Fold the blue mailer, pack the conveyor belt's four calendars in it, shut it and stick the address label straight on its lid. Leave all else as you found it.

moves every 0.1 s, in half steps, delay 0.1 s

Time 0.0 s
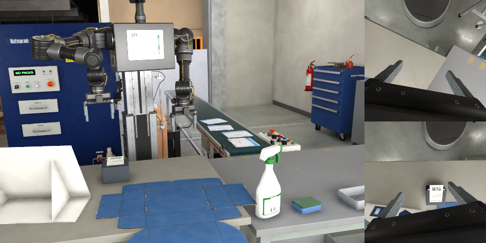C513 R398583631500600500593500538110e341496627 L499606657500600500593500538110e503577731

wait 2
L502496496497498499500
L504492491492496495500
L507486484489494493500
L508480479485492490500
L509474473479488489500
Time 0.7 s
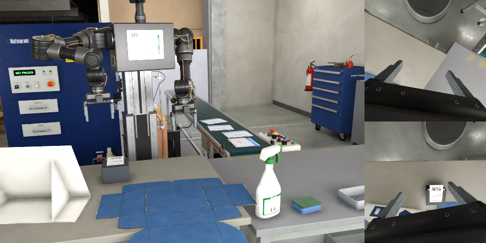C513 R398583631500600500593500538110e341497627 L500604655504600494591499541110e505577731

L507468470474486488500
L506466468470486490500
L502462468467486492500
L494458471464486494500
L485458476461486498500
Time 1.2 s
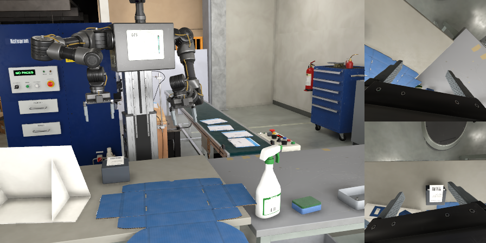C513 R398583631500600500593500538110e341497628 L501593646517593466584504553110e520575730

L479458485460488503500
L471460494460492510500
L463464504463496516500
L450460509462506518500e576468498
L435440497459524513500e581452475
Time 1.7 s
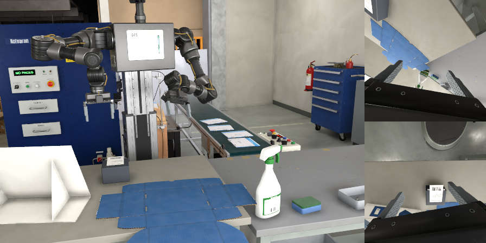C513 R398583631500600500593500538110e341497628 L494584645514578439579528554110e535570729

L427420479461546501500e567438445
L425410466465560484500e551432427
L428416469466564471500e534426421
L436428483472564465500e527420418
L447440497477568458500e529404417
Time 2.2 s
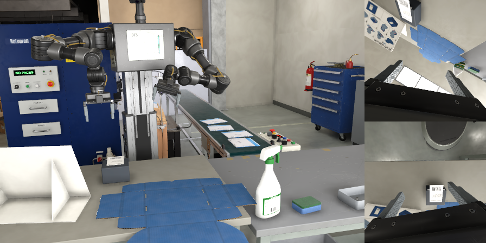C513 R398583631500600500593500538110e341497627 L476564639487555417595530505110e552553714

L464462510484564454500e533394426
L482486520491560454500e535392442
L495500531500562453500e535382450
L510514543510560454500e536380459
L529522555515558456500e532378476
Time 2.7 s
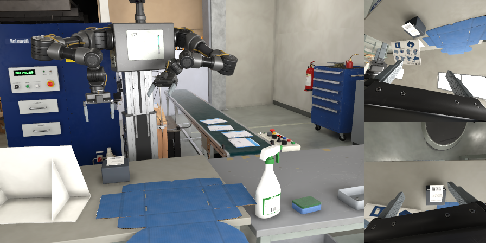C513 R398583631500600500593500538110e341496627 L470558646461560430581487443110e563519695

L547526563521554454500e532380483
L565526566526548454500e526384489
L580520566528540457500e522386498
L589514565529532459500e518396503
Re500500500 L594504562530526461500e513402511
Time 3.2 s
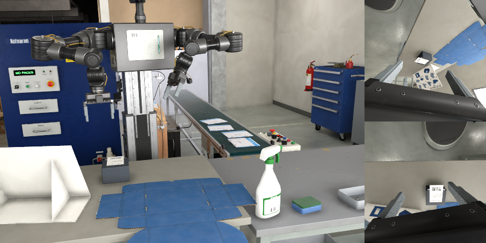C513 R398583631500600500593500538110e341497627 L485564661465585459548479415110e569496693

L594498558530522465500e510412513
L592490556530516468500e507420515
L583484552526512473500e506428517
L574482549523508477500e503438517
L565480542520506479500e502446515
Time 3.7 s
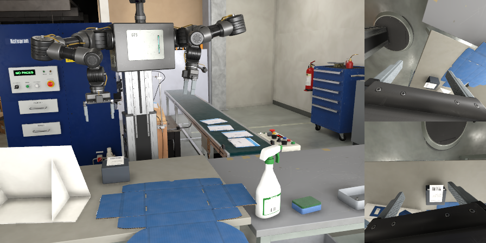C513 R398583631500600500593500538110e341497628 L509562677487598486530490405110e573474698

L554480535517504482500e500456512
L540484527515502486500e497468507
L528488518511502491500e499478505
L518492510506502494500
L509496504502500496500
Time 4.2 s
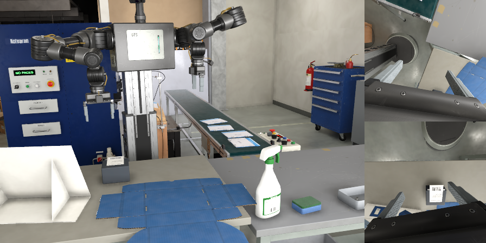C513 R398583631500600500593500538110e341497628 L520558684499600499527500404110e573464701

hold
hold
R555490497492480495460e548474475 L498500501500500500460
R608478493485458490460e597444455 L498500501500500500460
R631472493481450488460e611444456 L503500501500500500460
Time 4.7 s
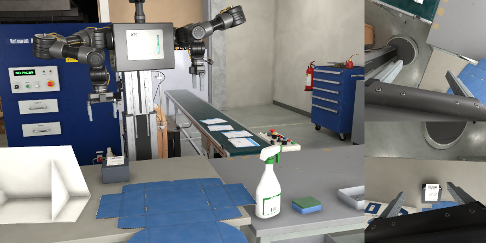C513 R405582630503600496588499547099e345495626 L520557685501600500527500404103e573463701

R632474495483450487460e600468472 L507500500501500502460
R629474497483450487460 L503500501501500502460
R625474494483450487460 L496500500500500500460
R625474494482450485460 L496500500499500498460
R630474494482450485463 L497498499500500500462
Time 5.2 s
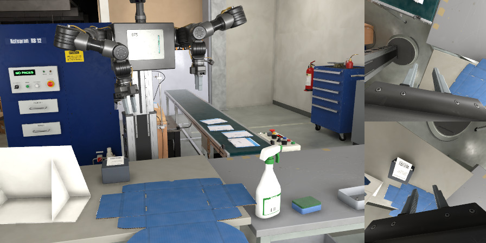C513 R440575628518597485558502582030e372486618 L521558685500600500527500404031e573463702

R633474496482450485500
R632474497483452487500
R629472497483452487500
R629472497482450485500
R627472498482450485500
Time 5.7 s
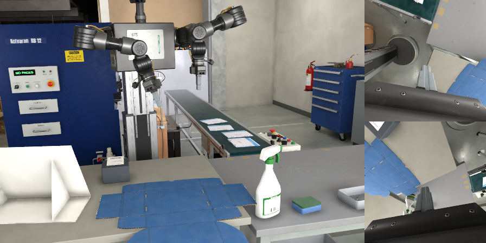C513 R475568627537591483516512598000e392487618 L521558685500600500527500404000e573463702

R627472498482450485500e565498510
R627474498482450485500e566496516 Le501502502
R621474499483454487500e563500516
R576482498489472490500e538498509
R525494499e511498503
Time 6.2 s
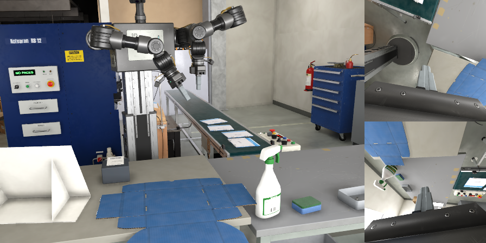C513 R508561627554584489475528593000e411487621 L521558685500600500527500404000e573463702

Re496504498
R495498499499500498500
hold
hold
B501500494
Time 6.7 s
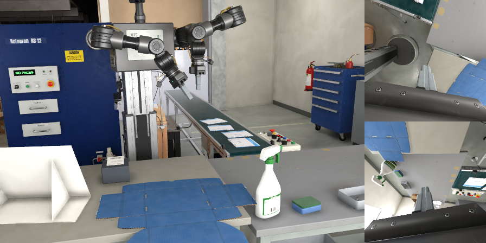C513 R509560627555583489474529592000e412487622 L521558685500600500527500404000e573463702

B502500483
B503500471
R492500495 L495500496 B504500460
L495500496 B506500449
R495500499 B507500442
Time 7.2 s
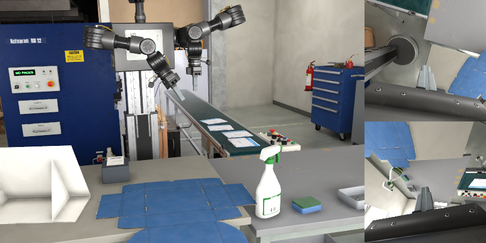C513 R496561619554583484483529594000e402487623 L514558675500600500518500402000e569463690

B507500434
B507499429
R498500501 B508499425
L496498500 B509499422
R497500499 B509499422
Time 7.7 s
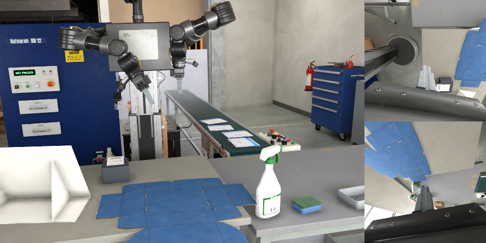C513 R461561604548583471508529595000e371487632 L493558654500600500492500400000e550463655

B509499424
L501500502 B508499427
B507499434
B507500441
B506500449
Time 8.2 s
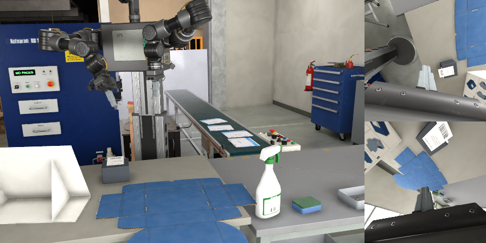C513 R420561598538583459534529590000e341488650 L464558638500600501465501406000e520463623

L503500501 B504500459
B503500470
R505498501 B502500481
B502500494
L505500501 B506500506
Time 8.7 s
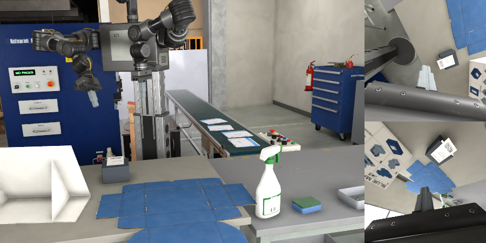C513 R402561600533583455544529585000e329488662 L451558633500600500454501411000e501463610

R503500498 L504500500 B515500518
B527501529
L499502491500500500500 B537501540
R501508490 L500504488 B545502548
B553503556
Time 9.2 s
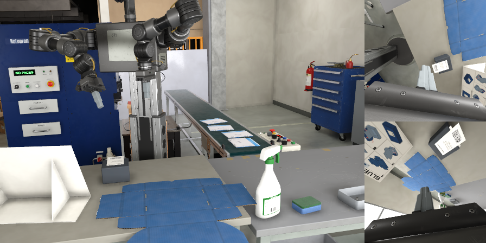C513 R412560585537583458536529589000e332487644 L458557624500600500463500407000e508463606

L504502500 B559503562
R506500499 B562503564
R503500498 B563504567
B565504570
B565504568
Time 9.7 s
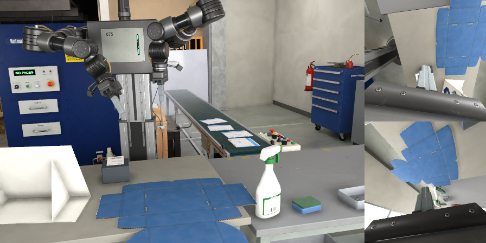C513 R443561552546583468513529595000e350488592 L478558600500600500486500401000e530463595

B560504562
B556503558
B549503550
B541502543
L497496507 B533502534
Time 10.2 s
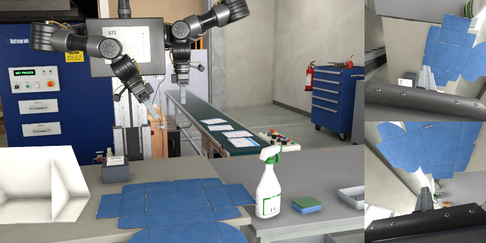C513 R478561528552583479492529595000e379488546 L501558583500600500509500400000e553464590

B521501521
R495496503 B511501511
R493496504 L493496504
hold
hold
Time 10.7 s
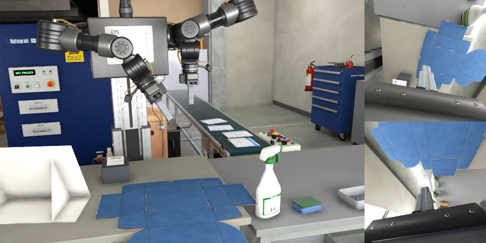C513 R487561523553583482487529595000e390488532 L506558579500600500514500401000e561463589

R500500500
hold
hold
L500500500
hold
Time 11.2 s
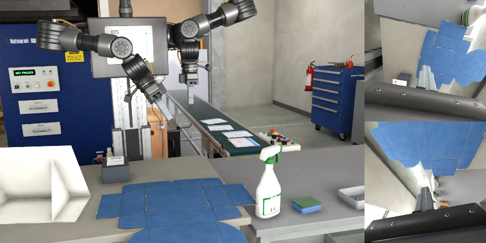C513 R487561524553583482487529595000e390488532 L507558579500600500514500401000e560463589

hold
hold
B500500500
R502508499e500506500 L502508499e500506500
R500518500e500518500 L500518500e500518500
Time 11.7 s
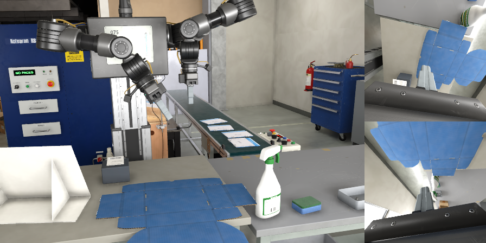C513 R487561524553583482487529595000e390488532 L507558580500600500514500401000e561463590

R498530501e500530500 L498528501e500530500
R498538501e500538500 L498538501e500538500
R500548500e500548500 L500548500e499548498
R500554500e500552500 L500554500e501554497
R500552500e500550500 L500552500e501552497
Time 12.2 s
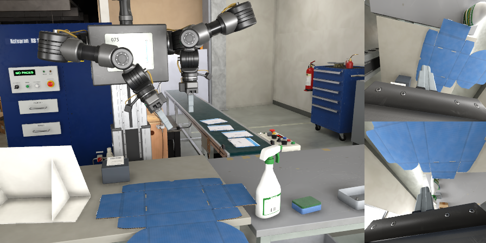C513 R487571524553583482487529595000e390496532 L506568580500600500514500401000e560472589

R500540500e500542500 L500542500e500542500
R500538500e500540500 L500538500e500538500
R500536500e500538500 L498536501e500538500
R500540500e500540500 L500540500e500540500
R500540500e500540500 L500540500e500540500
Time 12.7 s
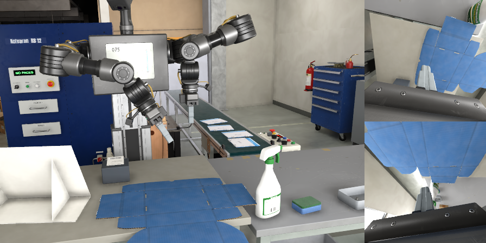C513 R487583524553583482487529595000e390508532 L506579580500600500514500401000e560484589

R500536500e500536500 L500536500e501536502
R500540500e500540500 L500540500e500540500
R498540501e500540500 L498540501e500540500
R498540501e500542500 L500542500e500542500
R500540500e500542500 L500542500e500542500
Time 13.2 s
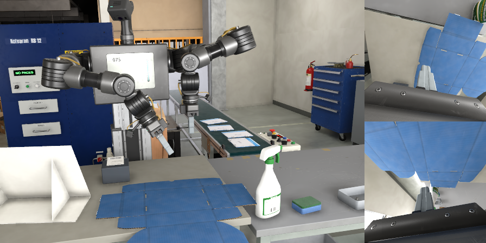C513 R487593524553583482487529595000e390519532 L506590580500600500514500401000e560495589

R500542500e500542500 L500540500e500542500
R500540500e500540500 L500538500e500540500
R500536500e500538500 L500536500e501536502
R500534500e500536500 L499534503e499534503
R500526500e500530500 L499526503e500528504
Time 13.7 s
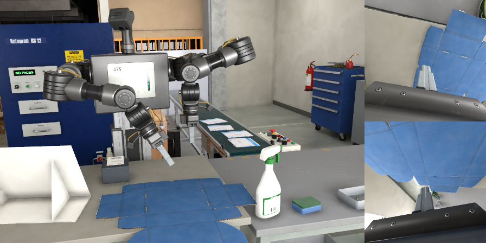C513 R487605524553583482487529595000e390532532 L506602580500600500514500401000e560508589

R501514502 L500514500
hold
R498500501
hold
hold
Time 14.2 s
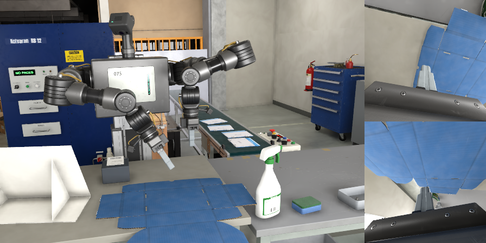C513 R487607524553583482487529595000e390534532 L507604580500600500514500401000e561509590

hold
R504540491 L477544512
R506578482500502500500 L455586522500502500500
R504596476 L445606524
R505594474500502500500e515558510 L443606525500502500500
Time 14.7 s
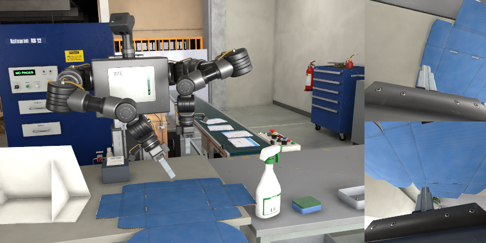C513 R487617522553583482487529595000e391540532 L500615583500600500513500401000e556517584

R505592478500502500500 L445604529
R506584482 L449594528498502501500e441594468
R503554489500502500500 L468558517e459554483
L487520506e485520495
Le500502500
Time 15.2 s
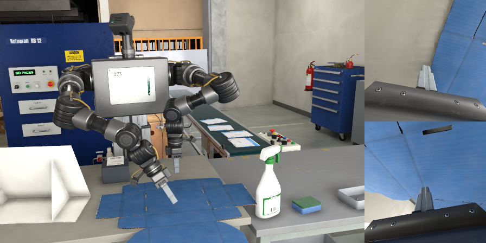C513 R488637517552583482489528595000e395554535 L489637588500600500512500401000e541541573

hold
hold
L500500500
R500508500 L500510500
R500520500 L498524501
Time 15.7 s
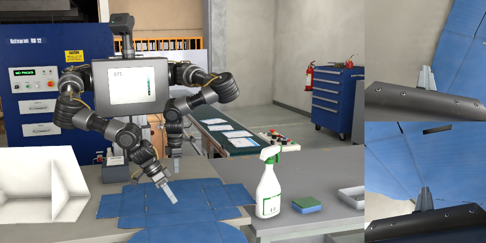C513 R488637517552583481489528595000e395554535 L489637588500600500512500401000e541541573

R501526502 L499530503
R500522500 L500526500
R500518500 L500518500
R500516500 L500514500
R498516501 L500512500
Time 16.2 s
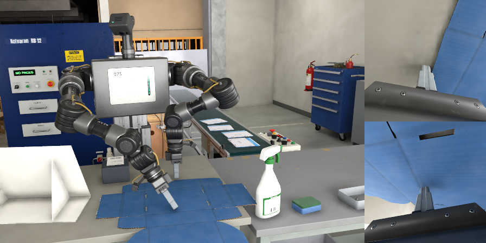C513 R489642517552583482489528595000e396558537 L488644589500600500512500401000e541547574

R498518501 L500510500
R498520501 L502508499
L502506499
hold
hold
R498524501 L503504493
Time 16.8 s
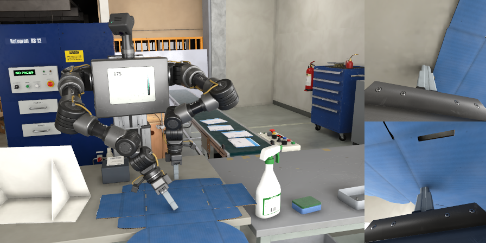C513 R489643517553582481489529595000e396559537 L488645589500600499512499401000e541549574

R498526501 L503502489
L505502481
L504502476
L503502482
hold
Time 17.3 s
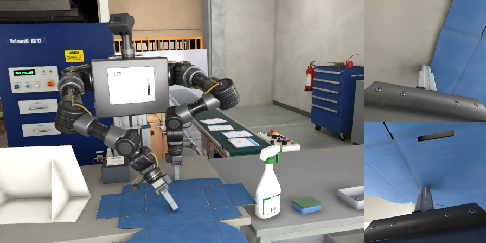C513 R489643517554582480489530595000e395559537 L489645586500600500512500401000e542548575

L502502492
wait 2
L503502489
L502500487
L502492487
R498526501 L502482487
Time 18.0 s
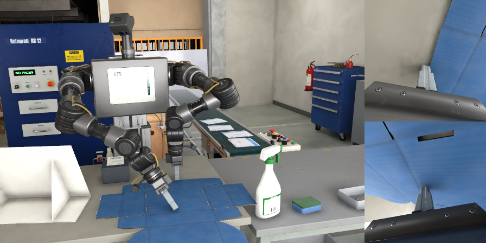C513 R489643517554582480489530595000e396559537 L489645586500600501512501401000e542548575

L502470485
L504462479
L504458472
L504456465
L504458456
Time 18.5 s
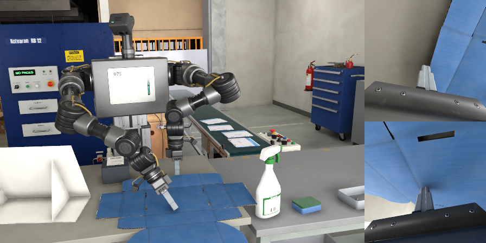C513 R489643516554582480490530595000e396559537 L490637584500600501512501401000e543541574

L505464450e504454500
L505474446
L505482443
L506494440
L507506438
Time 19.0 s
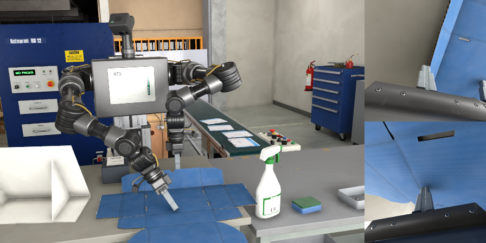C513 R489643516554582479490531595000e396559537 L491627575500600501512501401000e544531575

L509514434
L510522428
L510534431
L508544437
L508552451
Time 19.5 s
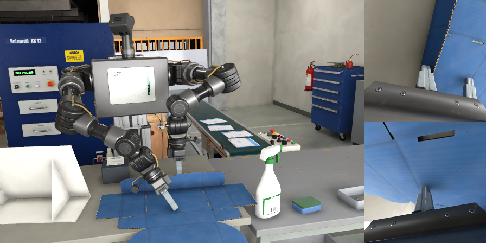C513 R489643516554582480490530595000e395559537 L492632557500600500512500401000e542534573

L507554465e484528493
L504542479e488524496
L503536486e495522499
R499526505505498504500
L504528491
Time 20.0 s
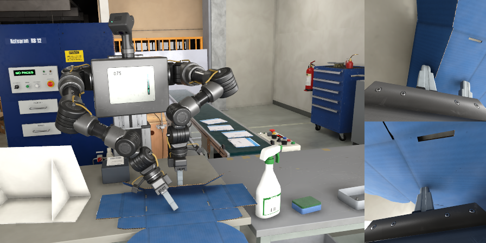C513 R489643516554582479490531595000e396560537 L493637552500600500512500401000e540537573

L504518495
L503506501
L500484516
L497464534
L495462554
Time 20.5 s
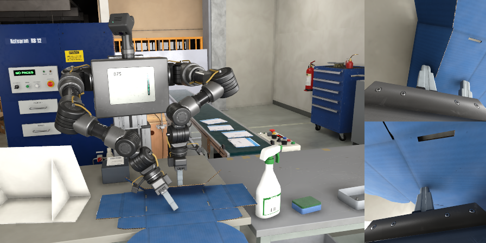C513 R489643516554582480490530595000e395559537 L493635553500600499512499401000e541536573

L494470564
L494484560
L499496552e509492504
L527506556
L560510564503500501530
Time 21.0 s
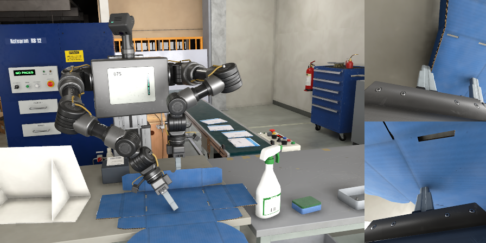C513 R489643516554582480489530595000e396559537 L491629568500600499512499401000e545532575

L584514561
L593512549
L598512541
L597512537e585496582
L600512533e580494590
